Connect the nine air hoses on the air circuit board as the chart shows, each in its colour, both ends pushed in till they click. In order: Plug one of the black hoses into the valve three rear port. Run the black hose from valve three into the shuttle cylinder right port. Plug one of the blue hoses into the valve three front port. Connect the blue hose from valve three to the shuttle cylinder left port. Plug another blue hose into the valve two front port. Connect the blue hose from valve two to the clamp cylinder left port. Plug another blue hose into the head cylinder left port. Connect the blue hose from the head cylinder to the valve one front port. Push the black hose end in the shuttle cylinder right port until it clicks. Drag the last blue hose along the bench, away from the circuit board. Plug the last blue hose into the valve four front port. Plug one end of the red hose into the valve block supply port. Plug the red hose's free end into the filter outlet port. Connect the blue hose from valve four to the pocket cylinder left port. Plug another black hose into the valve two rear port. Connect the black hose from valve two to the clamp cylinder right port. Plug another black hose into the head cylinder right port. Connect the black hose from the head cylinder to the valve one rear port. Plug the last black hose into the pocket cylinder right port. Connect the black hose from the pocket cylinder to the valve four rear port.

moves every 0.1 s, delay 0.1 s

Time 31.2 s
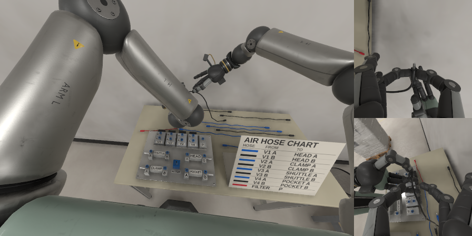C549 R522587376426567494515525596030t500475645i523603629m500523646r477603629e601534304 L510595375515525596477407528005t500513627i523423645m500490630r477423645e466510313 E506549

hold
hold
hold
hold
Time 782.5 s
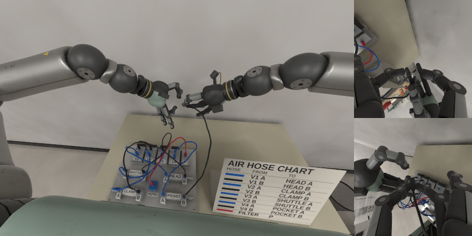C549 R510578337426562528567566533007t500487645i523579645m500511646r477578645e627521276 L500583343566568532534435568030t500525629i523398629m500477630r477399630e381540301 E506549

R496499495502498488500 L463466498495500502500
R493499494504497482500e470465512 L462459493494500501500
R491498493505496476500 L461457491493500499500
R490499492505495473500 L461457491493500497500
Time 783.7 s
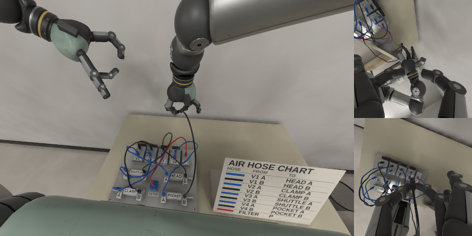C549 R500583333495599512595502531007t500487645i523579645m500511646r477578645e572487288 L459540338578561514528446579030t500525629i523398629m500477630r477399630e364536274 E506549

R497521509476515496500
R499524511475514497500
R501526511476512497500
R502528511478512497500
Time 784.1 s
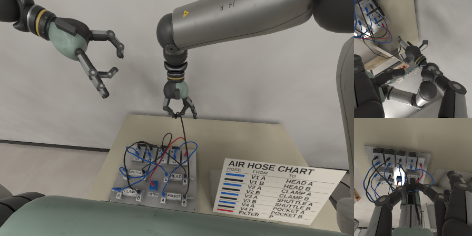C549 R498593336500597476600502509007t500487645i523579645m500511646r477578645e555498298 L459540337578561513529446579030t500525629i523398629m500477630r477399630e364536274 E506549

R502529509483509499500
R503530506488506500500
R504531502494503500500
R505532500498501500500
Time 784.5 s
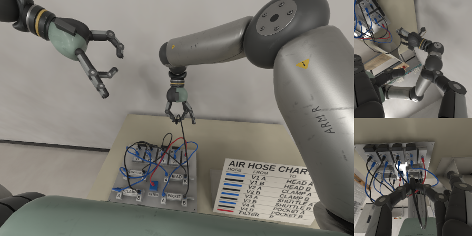C549 R499606340498589454600500497007t500487645i523579645m500511646r477578645e542513305 L459540337578561513529446579030t500525629i523398629m500477630r477399630e364536273 E506549

R505530500
R503526500
R502519499
R502512499
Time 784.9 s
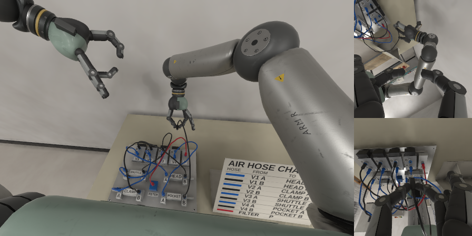C549 R500618341498588453600500496007t500487645i523579645m500511646r477578645e541522309 L459540337578561513529446579030t500525629i523398629m500477630r477399630e364536274 E506549

hold
hold
R501499498
hold
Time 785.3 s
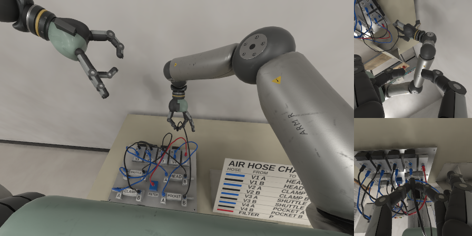C549 R500621341498588453600500496007t500487645i523579645m500511646r477578645e542524310 L459540337578561513529446579030t500525629i523398629m500477630r477399630e364536273 E506549

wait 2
R502499498 L502499498
L503499498
hold
R502499498
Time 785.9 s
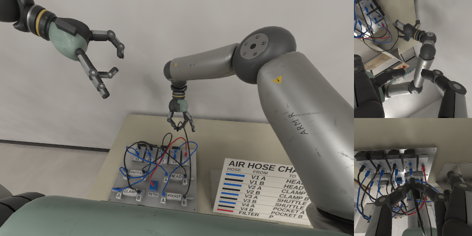C549 R500621341498588453600500496007t500487645i523579645m500511646r477578645e542524310 L459540337578561513529446579030t500525629i523398629m500477630r477399630e364536274 E506549

hold
hold
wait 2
R500506498
R499513498
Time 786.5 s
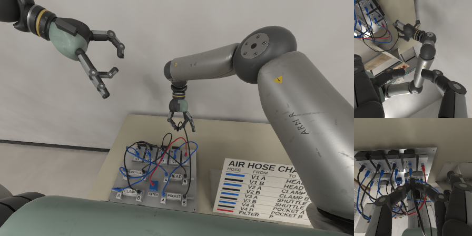C549 R500621341498588453600500496007t500487645i523579645m500511646r477578645e542524310 L459540337578561513529446579030t500525629i523398629m500477630r477399630e364536274 E506549

R497523497
R496530496
R497530491
R498527485
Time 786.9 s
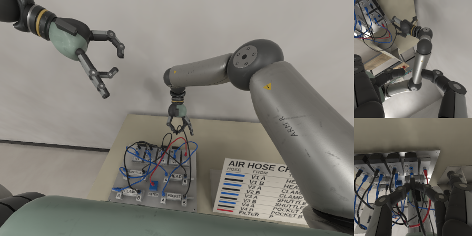C549 R499630340498588453600500496007t500487645i523579645m500511646r477578645e541530312 L459540337578561513529446579030t500525629i523398629m500477630r477399630e364536274 E506549

R499523479
R499519475
R500514477
R500510480
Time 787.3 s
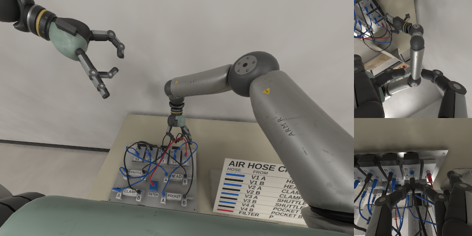C549 R498641332498588453600500496007t500487645i523579645m500511646r477578645e545535314 L459540337578561513529446579030t500525629i523398629m500477630r477399630e364536274 E506549

R500505486
R500503490
R500501494
hold
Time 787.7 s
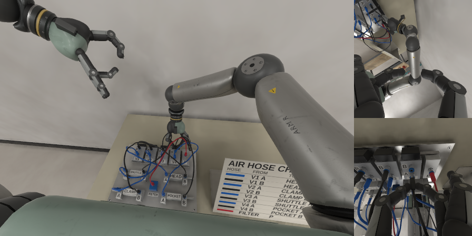C549 R497644327498588453600500496007t500487645i523579645m500511646r477578645e548537315 L459540337578561513529446579030t500525629i523398629m500477630r477399630e364536274 E506549

hold
hold
R502501499
R502504499
R501507499
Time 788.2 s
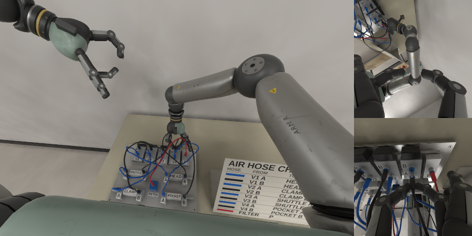C549 R497644326498588453600500496007t500487645i523579645m500511646r477578644e548537315 L459540337578561513529446579030t500525629i523398629m500477630r477399630e364536274 E506549

R501507500
R501507500
R501506499
R501505499
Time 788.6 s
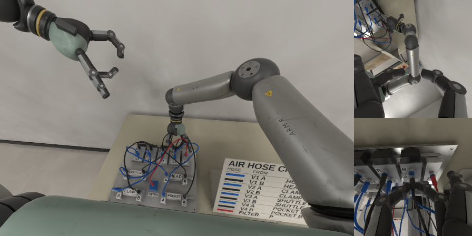C549 R497648326498588453600500496007t500487645i523579645m500511646r477578644e548539315 L459540337578561513529446579030t500525629i523398629m500477630r477399630e364536274 E506549

R501503499
hold
hold
hold
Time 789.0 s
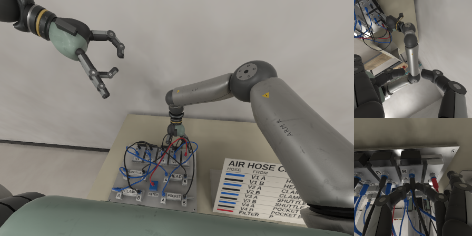C549 R497649326498588453600500496007t500487645i523579645m500511646r477578644e547541315 L459540337578561513529446579030t500525629i523398629m500477630r477399630e364536274 E506549

Rt500523488m500467480r500501500
R501500498t500525486i500499500m500464477
R500500498m500464476r500500501
R500500498t500525486
R500501498m500463476
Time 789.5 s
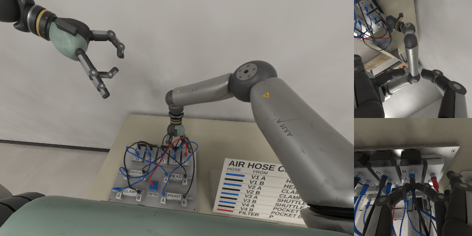C549 R497649326498588453600500496006t500488644i523578645m500511646r477579645e547541315 L459540337578561513529446579030t500525629i523398629m500477630r477399630e364536274 E506549

R500502498
R500505498e497510500
R500508498e497513500
R500509499e497513501
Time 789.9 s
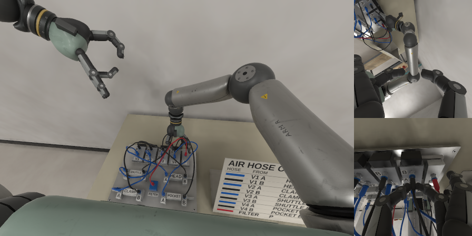C549 R497650326498588453600500496006t500488644i523578645m500511646r477578645e547542315 L459540337578561513529446579030t500525629i523398629m500477630r477399630e364536274 E506549

R500509498e497514500
R501509498e497510500
Re497506499
R501504498
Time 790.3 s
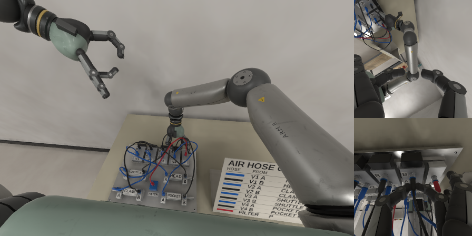C549 R497652327498588453600500496006t500488644i523578645m500511646r477578645e547545316 L459540337578561513529446579030t500525629i523398629m500477630r477399630e364536274 E506549

R501502498
R501500499
R501498499
hold
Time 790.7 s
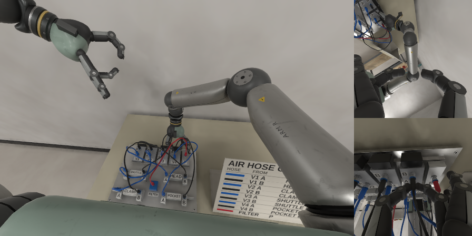C549 R497652326498588453600500496006t500488644i523578645m500511646r477578645e547545316 L459540337578561513529446579030t500525629i523398629m500477630r477399630e364536274 E506549

hold
Rt500519490m500471484
Rt500507497m500489496
Rt500499500m500500501
Rm500501500
Rt500499500
R501499498m500500499
Rt500497499m500502499
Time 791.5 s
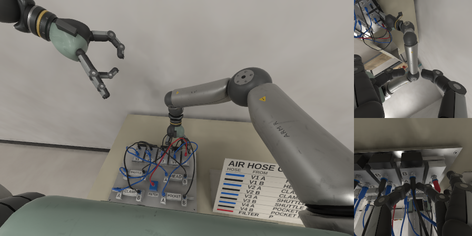C549 R497652326498588453600500496011t500485645i523578645m500514647r477578645e547545315 L459540337578561513529446579030t500525629i523398629m500477630r477399630e364536274 E506549

Rt500493500i500508496m500506500r500508496
Rt500492500i500516491m500507500r500514492
Rt500495501m500505501r500517489
Ri500513492m500502500r500516489
Ri500510493r500512491
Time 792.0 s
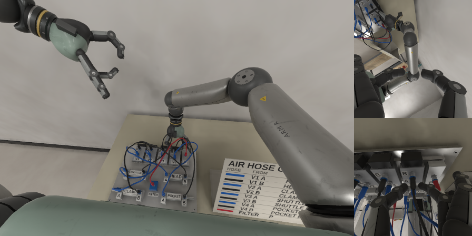C549 R497652326498588453600500496023t500479644i523590638m500520646r477589639e547545315 L459540337578561513529446579030t500525629i523398629m500477630r477399630e364536274 E506549

R501499499i500508494r500508494
R501498501i500506495
R501497505r500502498
R501494510
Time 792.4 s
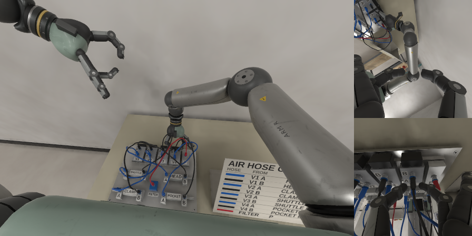C549 R497652326498588453600500496024t500478645i523600631m500520646r477602630e547545315 L459540337578561513529446579030t500525629i523398629m500477630r477399630e364536274 E506549

R502490514
R503486518i500501499r500503497
R503481521
R502477521r500504496
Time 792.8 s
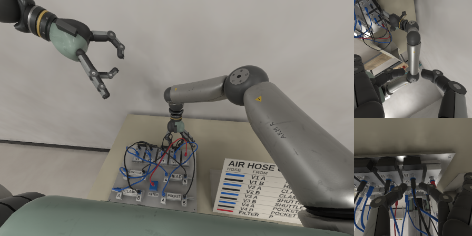C549 R497648333498588453600500496024t500478645i523602630m500520646r477599632e543543315 L459540337578561513529446579030t500525629i523398629m500477630r477399630e364536274 E506549

R502475519
R501480513r500502498
R501486507
R501493502
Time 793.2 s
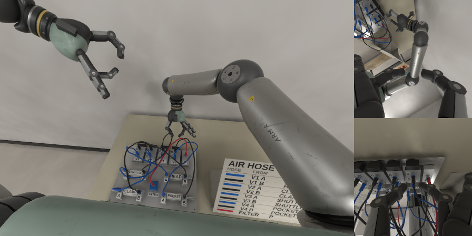C549 R497638341498588453600500496024t500478645i523602629m500520646r477600632e537539313 L459540337578561513529446579030t500525629i523398629m500477630r477399630e364536274 E506549

hold
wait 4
R502500498
hold
hold
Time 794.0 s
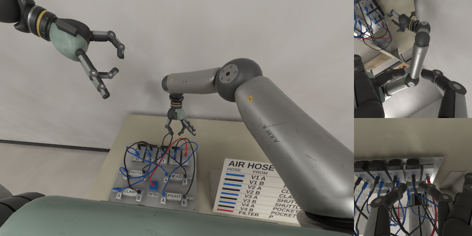C549 R497637342498588453600500496024t500478645i523602629m500520646r477599632e537538312 L459540337578561513529446579030t500525629i523398629m500477630r477399630e364536274 E506549

hold
R505497498t500496500m500504500
R509493498t500493500m500507500
R517488498t500490500m500510500
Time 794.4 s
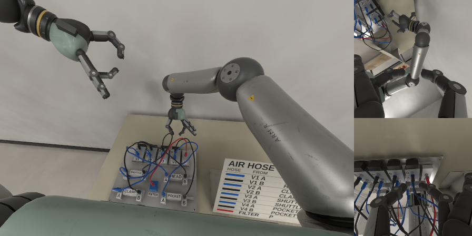C549 R499636342498588453600500496027t500477645i523602629m500521646r477599632e537538312 L459540337578561513529446579030t500525629i523398629m500477630r477399630e364536274 E506549

R523484498t500488500m500511500
R528480498t500487500m500512500
R531478499t500487500m500512500
R530479499t500487500m500512500
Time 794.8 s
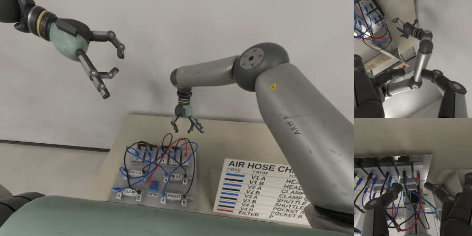C549 R509629342498588453600500496051t500465645i523602629m500534646r477599632e545531313 L459540337578561513529446579030t500525629i523398629m500477630r477399630e364536274 E506549

R525482498t500490500m500510500
R518487498
R512491499
hold
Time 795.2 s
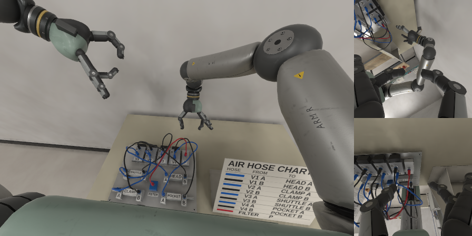C549 R518623343498588453600500496073t500455645i523602629m500545647r477599632e553523312 L459540337578561513529446579030t500525629i523398629m500477630r477399630e364536274 E506549

R502498498
hold
hold
R504494498t500498500m500502500 Lt500502500m500498501
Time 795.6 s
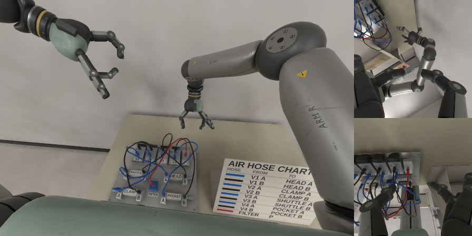C549 R519622343498588453600500496074t500454645i523602629m500545646r477599632e554523312 L459540337578561513529446579030t500525629i523398629m500477630r477399630e364536273 E506549

R506488497t500494500m500505500 Lt500505500m500494501
R510478495t500491500m500508500 Lt500509501m500491501
R514468494t500489500m500511500 Lt500511505m500489505
R518460493t500487500m500512500 Lt500512509m500488509
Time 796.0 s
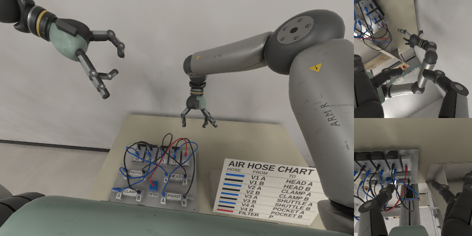C549 R522615342498588453600500496085t500448645i523602629m500551647r477599632e556519310 L459540337578561513529446579041t500530629i523398629m500471631r477399630e364536273 E506549

R520456492t500488500m500512500 Lt500511512m500488513
R520454492t500489500m500512500e502473484 Lt500511512m500493510
R519455492t500487500m500511500 Lt500511508m500489507
R518460493m500510500 Lt500512504m500489503
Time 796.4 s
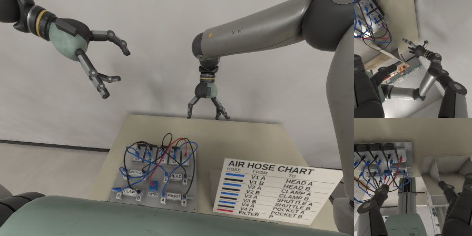C549 R529596340498589454600500496113t500435646i523602629m500566647r477599632e561505304 L459540337578561513529446579069t500544642i523398629m500457644r477399630e364536274 E506549

R516464494t500494500 Lt500512501m500487501
R512475494t500495499m500503500 Lt500513500m500488500
R508485496 Lt500513499m500488500
R504493498 Lt500512499m500488500
